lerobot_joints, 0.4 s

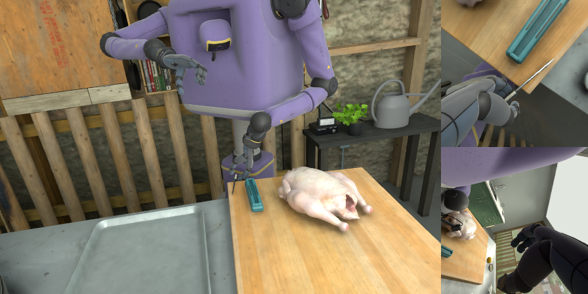R joints 75 27 -93 116 42 -20 -3, 369 87 1288, 46 50 -73, -31 86 40, 55, tips 17 5 105, 26 76 106, 7 76 106. L joints -22 13 -20 108 23 -61 138, 271 115 968, 47 -78 -42, 22 -35 91, 21, tips 22 -50 97, 26 -86 108, 7 -86 108. Torso joints 637. Camera 967 707 1448, -69 -61 -39, -62 77 -11
{"right_j1.pos": 74.6, "right_j2.pos": 27.5, "right_j3.pos": -93.2, "right_j4.pos": 116.3, "right_j5.pos": 41.8, "right_j6.pos": -20.0, "right_j7.pos": -2.7, "right_grip.pos": 67, "right_thumb_x.pos": 16.8, "right_thumb_y.pos": 4.9, "right_thumb_z.pos": 105.5, "right_index_x.pos": 26.3, "right_index_y.pos": 75.5, "right_index_z.pos": 106.4, "right_middle_x.pos": 7.2, "right_middle_y.pos": 75.5, "right_middle_z.pos": 106.4, "left_j1.pos": -21.6, "left_j2.pos": 13.2, "left_j3.pos": -19.9, "left_j4.pos": 107.6, "left_j5.pos": 23.2, "left_j6.pos": -60.5, "left_j7.pos": 138.2, "left_grip.pos": 25, "left_thumb_x.pos": 22.0, "left_thumb_y.pos": -50.2, "left_thumb_z.pos": 96.6, "left_index_x.pos": 26.3, "left_index_y.pos": -86.3, "left_index_z.pos": 107.8, "left_middle_x.pos": 7.2, "left_middle_y.pos": -86.3, "left_middle_z.pos": 107.8, "t1.pos": 637.2}

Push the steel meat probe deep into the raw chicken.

{"right_j1.pos": 74.6, "right_j2.pos": 27.5, "right_j3.pos": -93.2, "right_j4.pos": 116.3, "right_j5.pos": 41.8, "right_j6.pos": -20.0, "right_j7.pos": -2.7, "right_grip.pos": 66, "right_thumb_x.pos": 17.0, "right_thumb_y.pos": 5.2, "right_thumb_z.pos": 105.2, "right_index_x.pos": 26.3, "right_index_y.pos": 75.9, "right_index_z.pos": 106.2, "right_middle_x.pos": 7.2, "right_middle_y.pos": 76.1, "right_middle_z.pos": 106.7, "left_j1.pos": -21.6, "left_j2.pos": 13.2, "left_j3.pos": -19.9, "left_j4.pos": 107.6, "left_j5.pos": 23.2, "left_j6.pos": -60.5, "left_j7.pos": 138.3, "left_grip.pos": 9, "left_thumb_x.pos": 22.3, "left_thumb_y.pos": -56.3, "left_thumb_z.pos": 92.3, "left_index_x.pos": 26.3, "left_index_y.pos": -78.7, "left_index_z.pos": 108.3, "left_middle_x.pos": 7.2, "left_middle_y.pos": -78.7, "left_middle_z.pos": 108.3, "t1.pos": 637.2}
